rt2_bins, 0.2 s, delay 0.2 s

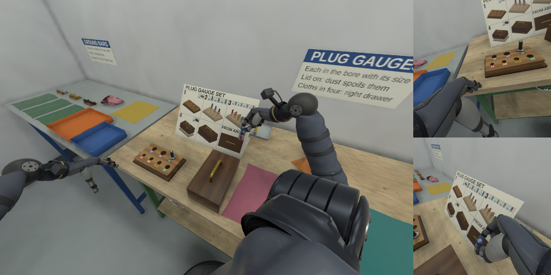R 351 -470 1101, 32 40 -86, 76 -64 -1, 3, tips 16 34 124, 16 58 125, 7 45 62, -10 43 56, -22 42 51. L 638 48 944, -24 -23 -94, -62 78 -3, 96, tips 15 12 123, 21 -106 124, 4 -106 125, -13 -107 122, -28 -104 102. Base. Head -41 41. Camera 114 -56 1452, 56 -50 -66, -66 -75 0

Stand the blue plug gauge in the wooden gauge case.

0 156 147 127 128 128 128 255 128 128 128 128 128 128 128 128 128 128 128 128 128 128 128 128 128 128 128 128 128 0 128 128 128 128 128 128 128 128 128 128 128 128 128 128 128 128 128 128 128 128
